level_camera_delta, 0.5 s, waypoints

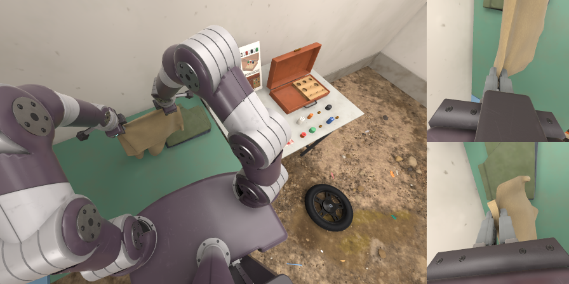R -198 579 472, -21 88 42, 41 47 -79, 12. L -379 581 371, -21 89 40, 41 45 -79, 7. Base. Camera 897, 0 89 46, 100 0 0

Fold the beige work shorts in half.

R527499559508500503495 L526499558509500504498 B500500500
